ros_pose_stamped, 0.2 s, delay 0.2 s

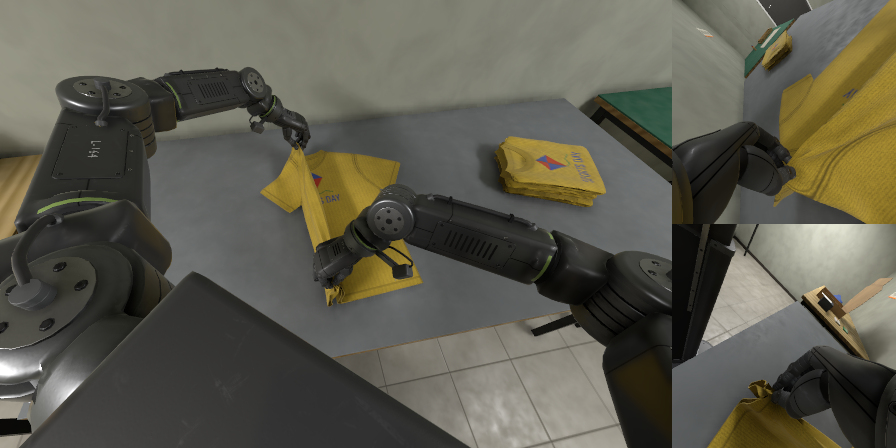R 287 143 78, 0 0 -100, -70 72 0, 0, tips 14 36 103, 18 47 106, 5 44 104, -11 39 103, -23 41 92. L 586 435 77, 5 6 -100, -70 72 1, 0, tips 14 -36 102, 18 -49 105, 4 -48 105, -11 -43 103, -23 -44 92. Base. Head 30 55. Camera 116 39 561, 49 28 -82, 50 -87 0
right_pose: {position: {x: 0.2871, y: 0.1430, z: 0.0778}, orientation: {x: -0.377, y: 0.926, z: 0.000, w: 0.000}}
right_gripper: {position: 0.0000}
right_thumb: {thumb_x: 0.0145, thumb_y: 0.0356, thumb_z: 0.1031}
right_index: {index_x: 0.0184, index_y: 0.0466, index_z: 0.1060}
right_middle: {middle_x: 0.0050, middle_y: 0.0444, middle_z: 0.1045}
right_ring: {ring_x: -0.0107, ring_y: 0.0393, ring_z: 0.1026}
right_little: {little_x: -0.0227, little_y: 0.0406, little_z: 0.0919}
left_pose: {position: {x: 0.5861, y: 0.4346, z: 0.0766}, orientation: {x: -0.376, y: 0.926, z: 0.017, w: 0.032}}
left_gripper: {position: 0.0000}
left_thumb: {thumb_x: 0.0144, thumb_y: -0.0364, thumb_z: 0.1023}
left_index: {index_x: 0.0182, index_y: -0.0492, index_z: 0.1054}
left_middle: {middle_x: 0.0038, middle_y: -0.0479, middle_z: 0.1048}
left_ring: {ring_x: -0.0111, ring_y: -0.0428, ring_z: 0.1026}
left_little: {little_x: -0.0231, little_y: -0.0436, little_z: 0.0921}
base: {forward: 0.0000, left: 0.0000, turn_left: 0.000}
head: {pan: 0.523, tilt: 0.960}

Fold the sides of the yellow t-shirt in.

right_pose: {position: {x: 0.3063, y: 0.1226, z: 0.1024}, orientation: {x: -0.377, y: 0.926, z: -0.001, w: -0.001}}
right_gripper: {position: 0.0004}
right_thumb: {thumb_x: 0.0188, thumb_y: 0.0702, thumb_z: 0.0799}
right_index: {index_x: 0.0155, index_y: 0.0225, index_z: 0.0934}
right_middle: {middle_x: 0.0043, middle_y: 0.0347, middle_z: 0.0991}
right_ring: {ring_x: -0.0107, ring_y: 0.0391, ring_z: 0.1025}
right_little: {little_x: -0.0226, little_y: 0.0406, little_z: 0.0919}
left_pose: {position: {x: 0.6063, y: 0.4136, z: 0.1020}, orientation: {x: -0.375, y: 0.926, z: 0.017, w: 0.033}}
left_thumb: {thumb_x: 0.0187, thumb_y: -0.0689, thumb_z: 0.0804}
left_index: {index_x: 0.0165, index_y: -0.0260, index_z: 0.0940}
left_middle: {middle_x: 0.0041, middle_y: -0.0375, middle_z: 0.0995}
left_ring: {ring_x: -0.0110, ring_y: -0.0423, ring_z: 0.1024}
left_little: {little_x: -0.0230, little_y: -0.0441, little_z: 0.0921}
